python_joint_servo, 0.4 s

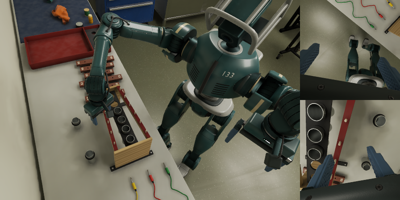R joints 111 44 -113 89 -75 83 -50, 510 -252 266, -1 0 -100, 100 2 -1, 62. L joints 152 42 -122 89 -47 105 -140, 401 249 523, 0 0 -100, 0 -100 0, 110. Torso joints 436. Base. Camera 776 146 1029, -50 -32 -80, -65 76 10
right.servo_j([1.933, 0.770, -1.966, 1.547, -1.301, 1.453, -0.878])
right.gripper.move(0.062)
left.servo_j([2.653, 0.728, -2.129, 1.557, -0.825, 1.832, -2.439])
left.gripper.move(0.110)
torso.move(0.436)
base.move(0.000, 0.000, 0.000)

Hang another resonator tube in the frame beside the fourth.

right.servo_j([1.738, 0.518, -1.944, 1.077, -1.302, 1.392, -1.079])
left.servo_j([2.653, 0.727, -2.128, 1.555, -0.824, 1.834, -2.440])
